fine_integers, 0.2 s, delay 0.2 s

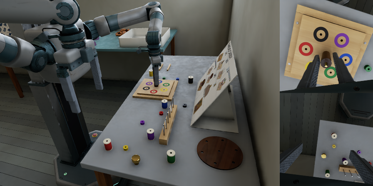R 452 -399 280, 0 0 -100, 0 100 0, 128. L 515 153 57, 0 0 -100, -42 91 0, 36. Base. Camera 810 -837 583, -33 80 -50, 94 33 -10
45184,-39899,27975,3,-31392,-29,12800,51528,15265,5688,6824,-30645,-33,3598,0,0,0

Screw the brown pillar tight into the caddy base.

45182,-39900,27993,3,-31404,-18,12800,51509,15225,5744,20565,-23728,79,3598,13,6,-2
